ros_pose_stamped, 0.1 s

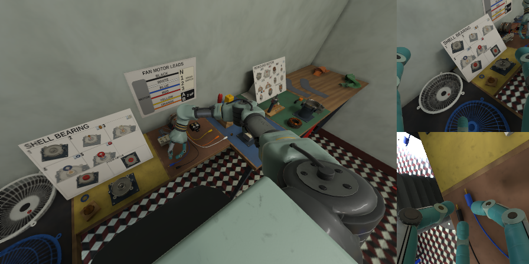R 487 -139 69, -26 51 -82, 42 -71 -57, 27, tips 0 -22 147, 19 11 147, -18 10 147. L 283 510 375, 80 -54 -25, -50 -84 21, 142, tips 0 82 147, 71 -41 147, -71 -41 147. Base. Head -33 48. Camera 91 -42 676, 57 -37 -74, -54 -84 0
right_pose: {position: {x: 0.4866, y: -0.1385, z: 0.0686}, orientation: {x: -0.922, y: -0.245, z: 0.061, w: 0.293}}
right_gripper: {position: 0.0271}
right_thumb: {thumb_x: 0.0000, thumb_y: -0.0219, thumb_z: 0.1470}
right_index: {index_x: 0.0188, index_y: 0.0110, index_z: 0.1468}
right_middle: {middle_x: -0.0183, middle_y: 0.0105, middle_z: 0.1470}
left_pose: {position: {x: 0.2829, y: 0.5101, z: 0.3752}, orientation: {x: 0.777, y: -0.150, z: 0.562, w: 0.241}}
left_gripper: {position: 0.1421}
left_thumb: {thumb_x: 0.0000, thumb_y: 0.0820, thumb_z: 0.1466}
left_index: {index_x: 0.0711, index_y: -0.0411, index_z: 0.1465}
left_middle: {middle_x: -0.0711, middle_y: -0.0411, middle_z: 0.1465}
base: {forward: 0.0000, left: 0.0000, turn_left: 0.000}
head: {pan: -0.572, tilt: 0.829}

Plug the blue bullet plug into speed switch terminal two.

right_pose: {position: {x: 0.4796, y: -0.1319, z: 0.0392}, orientation: {x: -0.910, y: -0.214, z: 0.085, w: 0.345}}
right_gripper: {position: 0.0272}
right_thumb: {thumb_x: 0.0000, thumb_y: -0.0225, thumb_z: 0.1467}
right_index: {index_x: 0.0187, index_y: 0.0109, index_z: 0.1469}
right_middle: {middle_x: -0.0184, middle_y: 0.0109, middle_z: 0.1472}
left_pose: {position: {x: 0.2831, y: 0.5104, z: 0.3750}, orientation: {x: 0.777, y: -0.150, z: 0.562, w: 0.240}}
base: {forward: 0.0000, left: 0.0001, turn_left: 0.000}
head: {pan: -0.570, tilt: 0.829}
